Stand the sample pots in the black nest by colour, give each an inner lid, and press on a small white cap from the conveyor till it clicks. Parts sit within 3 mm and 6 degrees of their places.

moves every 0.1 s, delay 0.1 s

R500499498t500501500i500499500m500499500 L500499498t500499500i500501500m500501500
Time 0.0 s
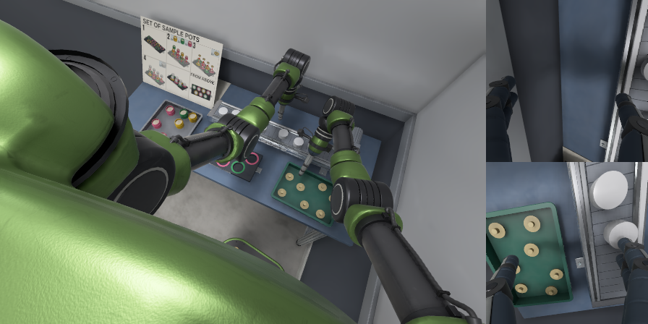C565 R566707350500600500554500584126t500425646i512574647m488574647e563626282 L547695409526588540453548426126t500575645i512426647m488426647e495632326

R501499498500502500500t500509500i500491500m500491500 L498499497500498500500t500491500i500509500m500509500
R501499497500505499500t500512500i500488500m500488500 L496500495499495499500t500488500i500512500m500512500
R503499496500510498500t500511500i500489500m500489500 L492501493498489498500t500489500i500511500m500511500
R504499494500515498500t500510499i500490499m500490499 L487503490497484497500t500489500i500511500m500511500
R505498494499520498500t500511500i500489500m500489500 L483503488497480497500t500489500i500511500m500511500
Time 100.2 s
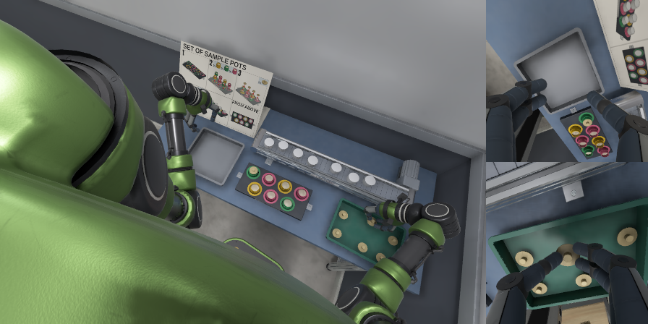C565 R617717293500600500579500439014t500485644i512516646m488518646e567655226 L463684375500600499585500553053t500535645i512466647m488465646e459656285

R433494520t500507497i500494497m500494498
R433495520t500509496i500493497m500493498
R433495521i500492497
R433496521
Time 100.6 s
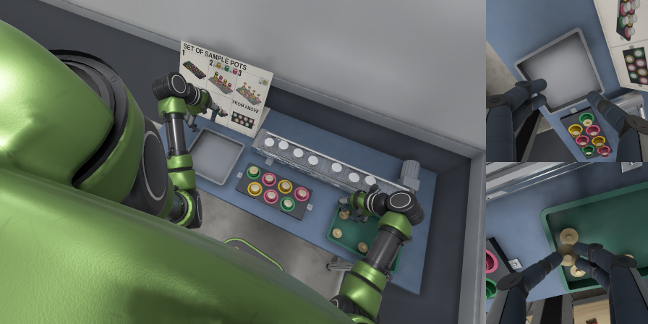C565 R594715300501600499579499439014t500486644i512516646m488518646e558656220 L463684375500600499585500553053t500535645i512466647m488465646e459656285

R432496521
R432496521
R432496520
R433497520
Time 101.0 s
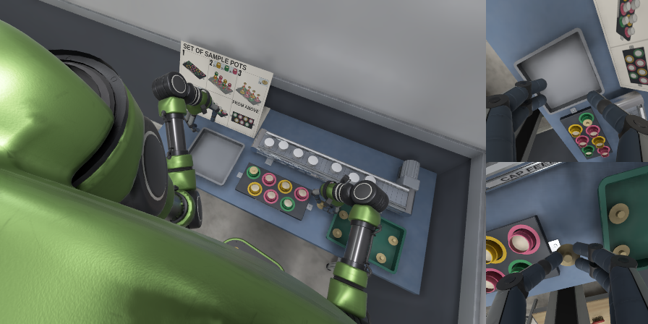C565 R571714307501600499579499439014t500486644i512516646m488518646e554657216 L463684375500600499585500553053t500535645i512466647m488465646e459656285

R433497521
R433497521
R433498521
R433499521
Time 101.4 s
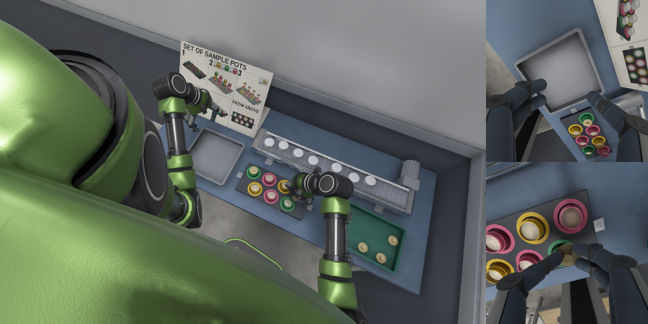C565 R548713314501600500579499439014t500486644i512516646m488518646e554657217 L463684375500600499585500553053t500535645i512466647m488465646e459656285

R433500521
R434501521
R440503519
R449505516
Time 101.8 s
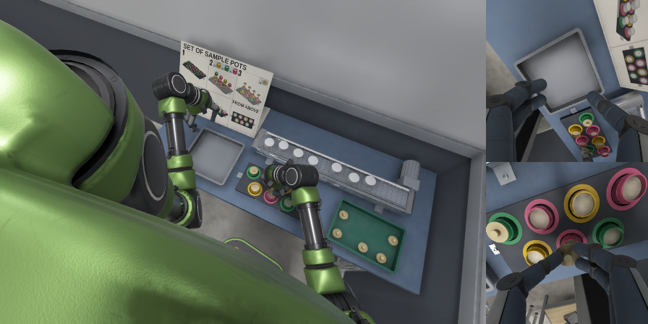C565 R525713321501600500579499439014t500486644i512516646m488518646e552656224 L463684375500600499585500553053t500535645i512466647m488465646e459656285

R464506511
R477507506
R489505502
Rt500505498i500495498m500496498
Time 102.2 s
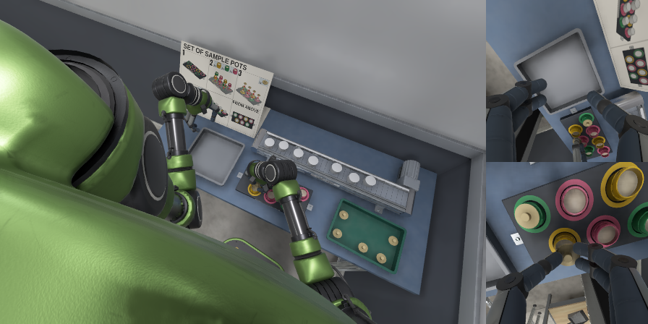C565 R513715325500600500579499439014t500486644i512516646m488518646e549655231 L463684375500600499585500553053t500535645i512466647m488465646e459656284

hold
hold
Rm500496499
hold
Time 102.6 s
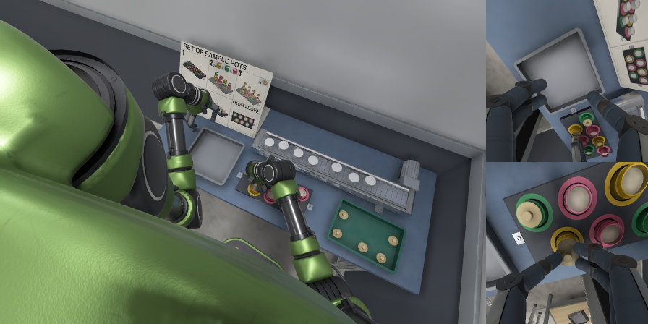C565 R512716326500600500579500439014t500485644i512516646m488518645e549655232 L463684375500600499585500553053t500535645i512466647m488465646e459656285

R500500499499500499500
R500501500498500497500
R500503501497500496500
R500506500
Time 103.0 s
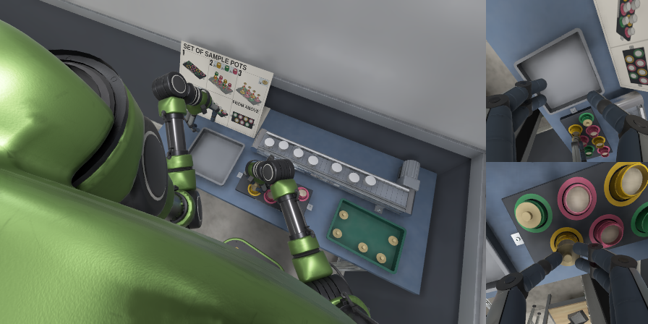C565 R513716326502600499579498439014t500485644i512516646m488518645e549655232 L463684375500600499585500553053t500535645i512466647m488465646e459656285

R500508500499500498500
R500509499
R500508499
R500506498
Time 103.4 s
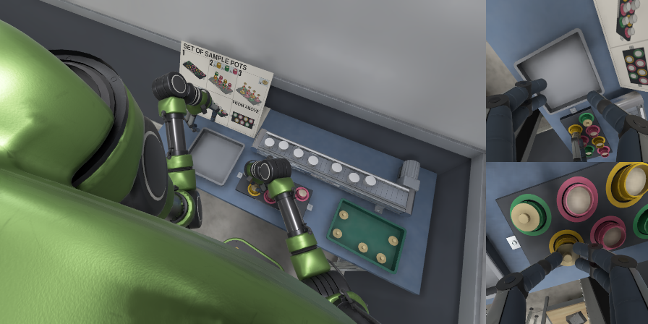C565 R513719326504600497579495439014t500485644i512516646m488518645e548654234 L463684375500600499585500553053t500535645i512466647m488465646e459656284

R500504498
R500502499
hold
hold
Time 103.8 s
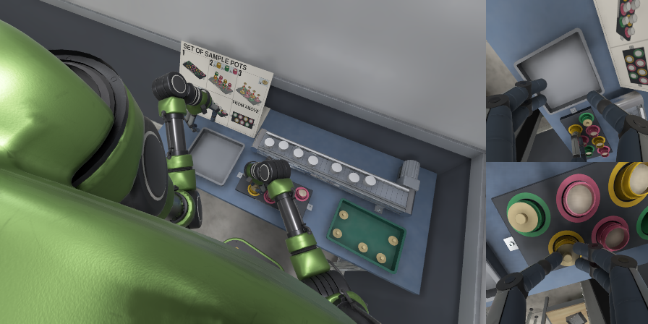C565 R512721326504600497579495439014t500485644i512516646m488518645e548654234 L463684375500600499585500553053t500535645i512466647m488465646e459656284

hold
Rt500503499i500498499m500498499
R500498498t500494500i500505500m500505500
Rt500484502i500514501m500513501
R500496498t500481502i500517501m500515502
R501490499t500485501m500512501
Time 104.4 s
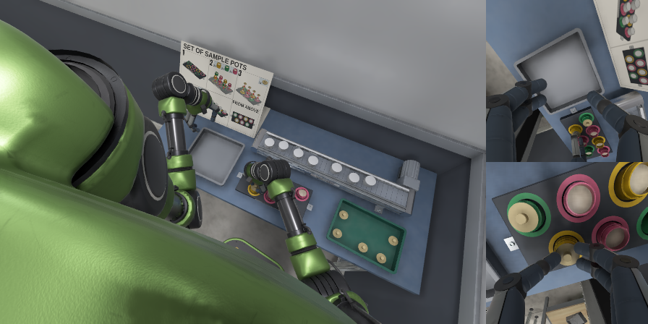C565 R512720326504600497579495439023t500481644i512520646m488521645e548654234 L463684375500600499585500553053t500535645i512466647m488465646e459656284

R503484498
R512483492t500497500
R524486484501500501500
R540490475
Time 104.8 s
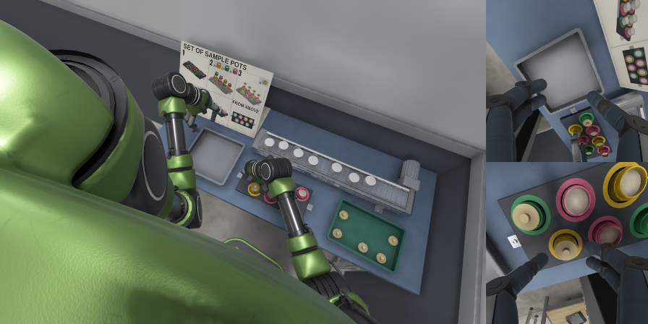C565 R514716326504600497579495439049t500466645i512533646m488533647e548655233 L463684375500600499585500553053t500535645i512466647m488465646e459656284

R552493469501500502500
R559497465
R561499464501500501500
R561500464501500501500
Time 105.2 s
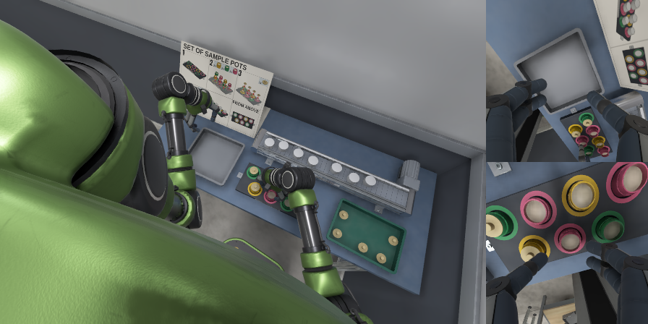C565 R529714317502600498579497439050t500466645i512533646m488533646e553656221 L463684375500600499585500553053t500535645i512466647m488465646e459656285

R561500464501500501500
R561501464
R561502463501500501500
R561502463
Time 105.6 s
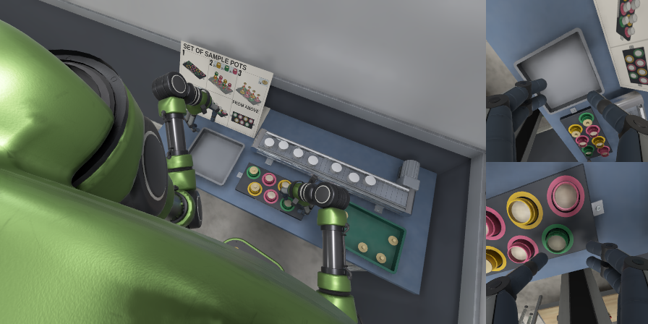C565 R550714305500600500579500439050t500466645i512533646m488533646e553657209 L463684375500600499585500553053t500535645i512466647m488465646e459656285

R562502464
R562503464
R562504464
R561504464
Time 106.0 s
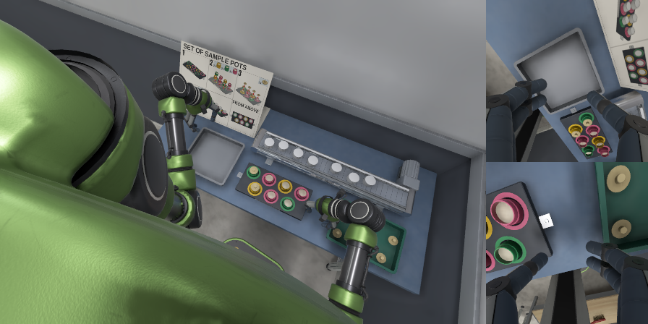C565 R571715293499600501579502439050t500466645i512533646m488533646e549656204 L463684375500600499585500553053t500535645i512466647m488465646e459656285

R561505464
R561506464
R561507464
R557508467
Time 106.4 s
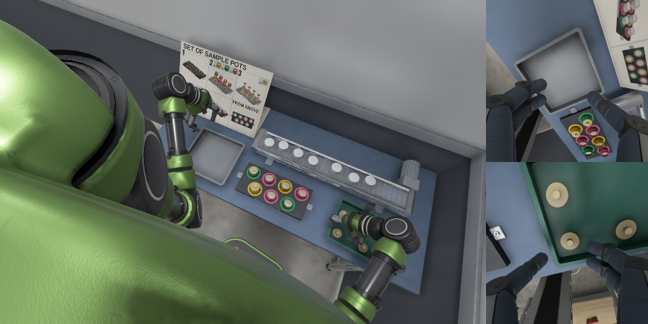C565 R592716281499600501579502439050t500466645i512533646m488533646e547656207 L463684375500600499585500553053t500535645i512466647m488465646e459656285

R550510471
R537511478
R524510486
R511507492
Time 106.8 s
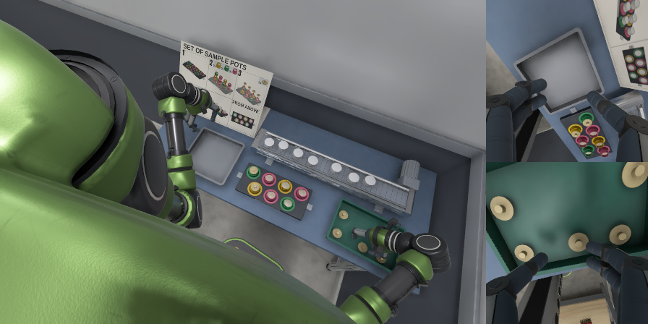C565 R609720271499600501579502439050t500466645i512533646m488533646e552657213 L463684375500600499585500553053t500535645i512466647m488465646e459656285

R504503497499500499500
hold
hold
R500510499t500504500i500496500m500496500
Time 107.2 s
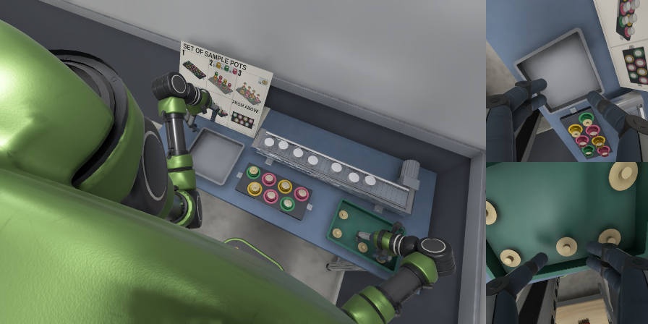C565 R612721270500600500579500439050t500466645i512533646m488533646e553657214 L463684375500600499585500553053t500535645i512466647m488465646e459656285

R500520499t500505500i500495500m500495500
R500523499t500505500
R500517499t500505500i500495500m500495500
R499509499t500505500i500495500m500495500
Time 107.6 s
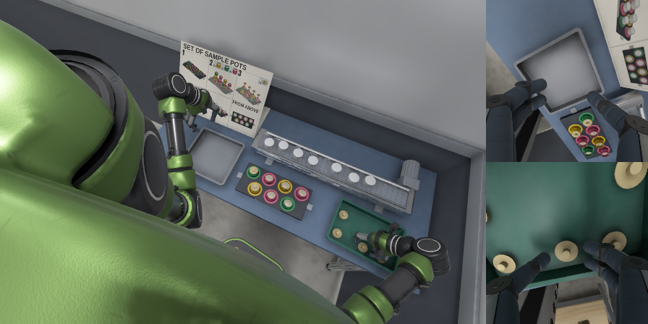C565 R612726270500600500579500439042t500470646i512529647m488529647e554657214 L463684375500600499585500553053t500535645i512466647m488465646e459656285

Rt500505500i500495500m500495500
Rt500505500i500495500m500495500
Rt500505500i500495500m500495500
Rt500505500i500495500m500495500
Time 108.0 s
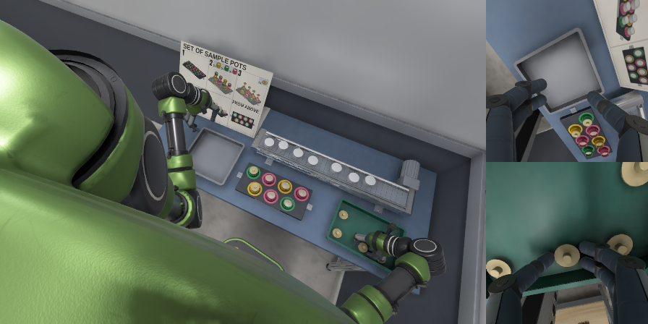C565 R612729270500600500579500439031t500475646i512524646m488524646e554657214 L463684375500600499585500553053t500535645i512466647m488465646e459656285

R500499500t500502500i500495500m500495500
Rt500503499i500498499m500498499
R500499499t500507497i500496498m500495498
R500499499t500506498i500497499m500497499
Rt500506498i500496499m500496499
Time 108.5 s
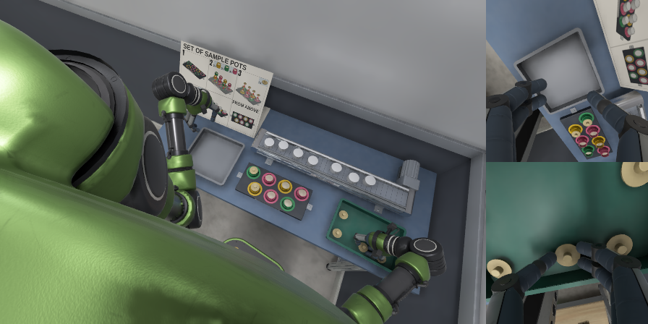C565 R612729270500600500579500439025t500478645i512520646m488521646e554657214 L463684375500600499585500553053t500535645i512466647m488465646e459656285

R500499499
hold
Rt500502500m500497499
R499498499i500498500m500498500
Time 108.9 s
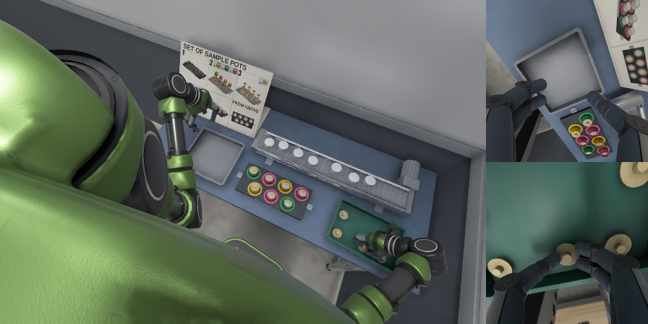C565 R612728270500600500579500439017t500484643i512518646m488518646e554657214 L463684375500600499585500553053t500535645i512466647m488465646e459656285

R499494499t500502500m500498500
R499489499t500503500i500498500m500498500
R500481499t500503499i500497499m500497499
R498476501t500504499m500496499
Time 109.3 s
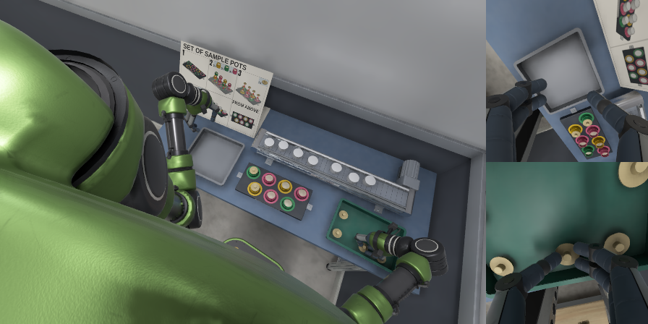C565 R612727270500600500579500439015t500484644i512517646m488517646e553657214 L463684375500600499585500553053t500535645i512466647m488465646e459656285

R488475509t500505498i500496498
R475479519i500495498m500495498
R461484530t500506497
R451489537t500507497i500494498m500494498
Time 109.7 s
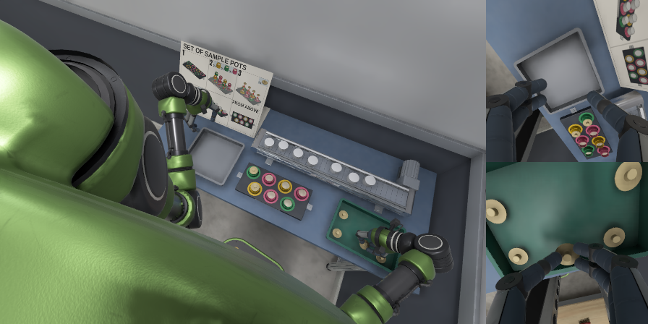C565 R609719273500600500579500439015t500485644i512516645m488517646e552657213 L463683375500600499585500553053t500535645i512466647m488465646e459656285

R446491541500500500500t500508497m500493498
R444493543t500509497i500493498
R444494543
R444495543
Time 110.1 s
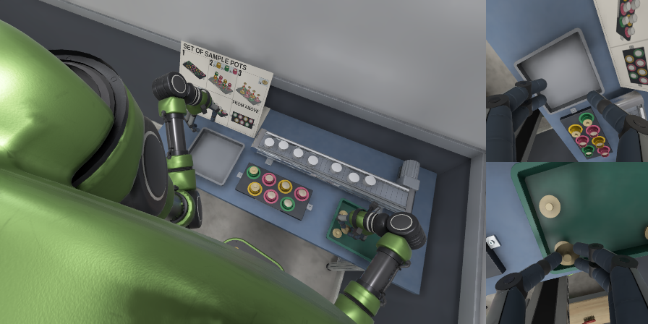C565 R592715286501600499579499439015t500485644i512516645m488517646e550657210 L463684375500600499585500553053t500535645i512466647m488465646e459656285

R445495543
R445495543
R445496544
R444496544
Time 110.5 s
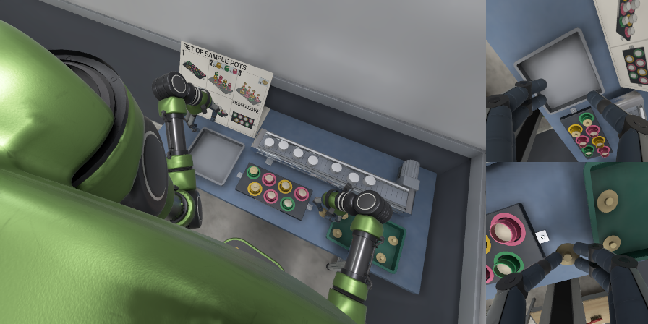C565 R573714301501600499579498439015t500485644i512516646m488517646e552657211 L463684375500600499585500553053t500535645i512466647m488465646e459656285

R444497544
R444497543
R444498544
R445499544
